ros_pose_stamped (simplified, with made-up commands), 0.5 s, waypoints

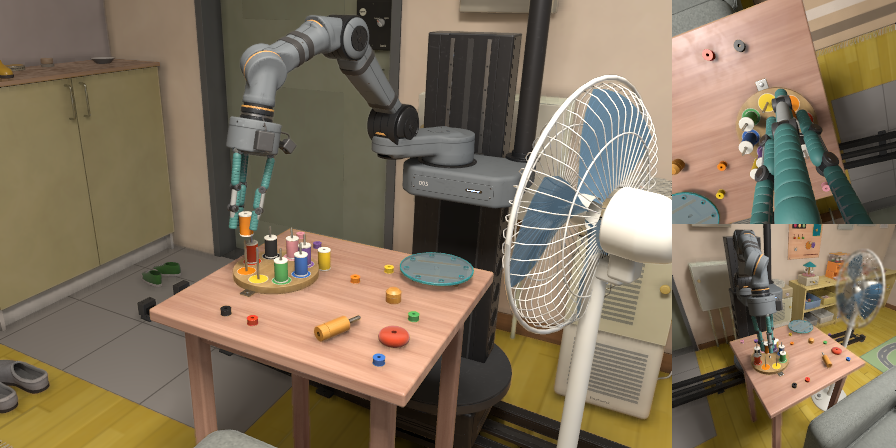R 669 -206 132, 28 -2 -96, 40 -91 14, 32. Base. Camera 1534 492 550, -81 -46 -36, -49 87 0
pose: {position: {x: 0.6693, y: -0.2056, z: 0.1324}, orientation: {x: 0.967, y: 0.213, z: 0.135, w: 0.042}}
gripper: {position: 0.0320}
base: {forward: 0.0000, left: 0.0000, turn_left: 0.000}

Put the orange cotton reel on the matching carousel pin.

pose: {position: {x: 0.6639, y: -0.2144, z: 0.1264}, orientation: {x: 0.966, y: 0.218, z: 0.131, w: 0.043}}
gripper: {position: 0.0265}
base: {forward: -0.0001, left: 0.0000, turn_left: 0.000}
